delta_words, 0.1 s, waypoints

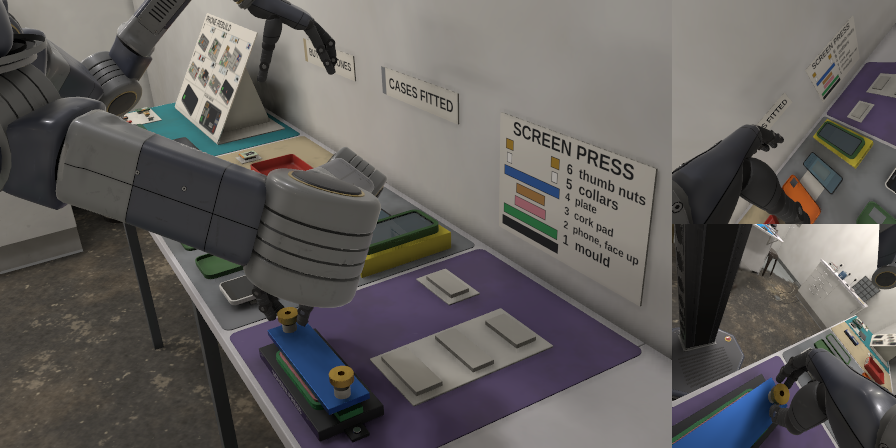R -114 540 837, 0 100 0, -83 0 56, 31, tips 15 24 125, 25 70 126, 7 70 126, -10 41 58, -22 42 52. L -94 298 1210, 0 100 0, -99 0 -14, 96, tips 15 12 123, 21 -106 124, 4 -106 125, -13 -107 122, -28 -104 102. Base. Camera 610, -4 44 90, 100 9 0

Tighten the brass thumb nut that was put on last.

R left 1 away 1 ccw 39 open 2t500500500i499501500m500502500r500499506l500499506 L away 1 tipaway 0 B500500500
